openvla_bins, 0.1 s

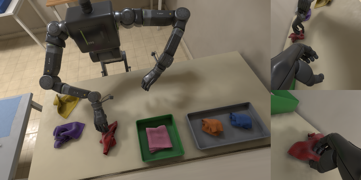R -191 250 901, 19 77 61, 19 58 -79, 25, tips 15 27 124, 21 68 126, 4 67 126, -12 66 121, -28 68 109. L 92 -40 926, 10 49 87, 87 -46 16, 46, tips 15 -16 124, 21 -77 125, 4 -78 125, -12 -78 122, -28 -80 110. Base. Camera 910, -10 -49 -87

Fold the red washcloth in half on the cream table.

128 128 128 128 128 128 0 129 138 124 128 122 126 128 125 127 128 128 128 128 127 128 128 128 128 128 128 128 123 128 128 128 128 128 128 128 128 128 128 128 128 128 128 128 128 128 128
